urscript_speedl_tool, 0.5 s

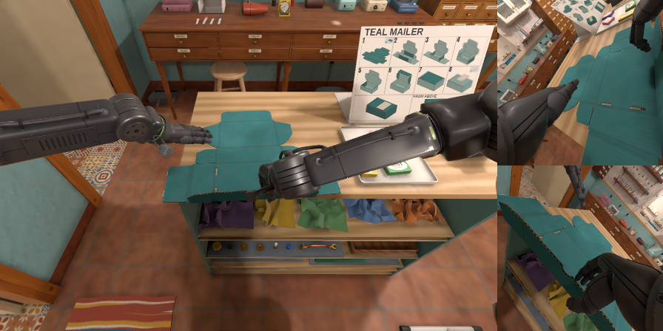R 47 495 327, 1 100 -3, -24 4 97, 31, tips 12 17 105, 18 61 105, 3 61 105, -10 61 102, -23 66 91. L -159 460 417, -2 100 -3, -60 -3 -80, 24, tips 47 -87 62, 23 -120 82, 3 -129 85, -15 -121 82, -33 -101 74. Base. Head 0 50. Camera 1376, 0 77 64, 100 0 0

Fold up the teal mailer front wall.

speedl(in_tool([0.000, 0.000, 0.000, 0.00, 0.00, 0.00]), a=5) # right
rq_move(214) # right
set_thumb([0.000, 0.014, 0.000]) # right
set_index([0.000, -0.016, 0.000]) # right
set_middle([0.000, -0.016, 0.000]) # right
set_ring([0.000, -0.020, 0.000]) # right
set_little([0.000, -0.018, 0.000]) # right
speedl(in_tool([0.000, 0.000, 0.000, 0.00, 0.00, 0.00]), a=5) # left
rq_move(176) # left
set_thumb([0.000, 0.000, 0.000]) # left
set_index([0.000, 0.000, 0.000]) # left
set_middle([0.000, 0.000, 0.000]) # left
set_ring([0.000, 0.000, 0.000]) # left
set_little([0.000, 0.000, 0.000]) # left
set_base([0.000, 0.000, 0.000])
set_head([0.00, 0.00])
